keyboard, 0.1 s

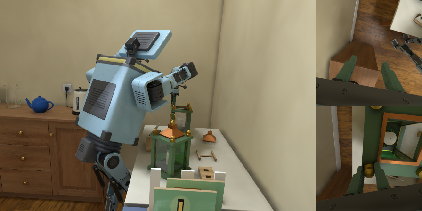R 138 404 1760, 0 100 0, 28 0 -96, 23. L -167 232 1981, 0 100 0, 0 0 -100, 55. Base. Camera 622, 1 24 97, 100 -5 0

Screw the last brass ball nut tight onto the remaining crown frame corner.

R> e6 x23
